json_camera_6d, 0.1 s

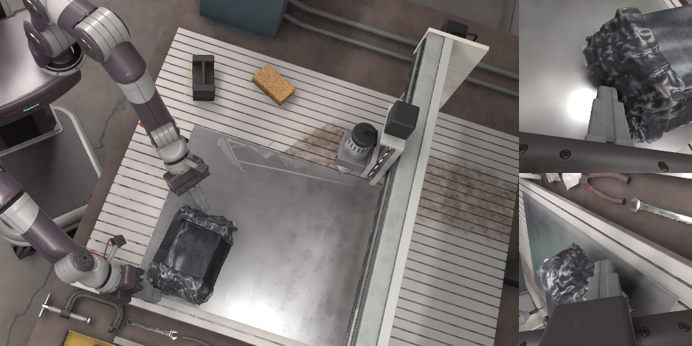R -243 285 1482, 65 41 64, -76 38 53, 0. L -139 81 1573, 37 79 50, -77 56 -31, 0. Camera 1563, 11 -36 -93
{"right": {"position": [-0.243, 0.285, 1.482], "rotation": [0.024, 0.829, -0.559, -0.757, 0.381, 0.531], "gripper": 0.000}, "left": {"position": [-0.139, 0.081, 1.573], "rotation": [0.522, 0.270, -0.809, -0.770, 0.556, -0.312], "gripper": 0.000}}

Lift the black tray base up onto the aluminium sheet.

{"right": {"position": [-0.240, 0.279, 1.475], "rotation": [0.033, 0.833, -0.552, -0.754, 0.383, 0.533], "gripper": 0.000}, "left": {"position": [-0.139, 0.081, 1.563], "rotation": [0.518, 0.270, -0.812, -0.775, 0.549, -0.313], "gripper": 0.000}}
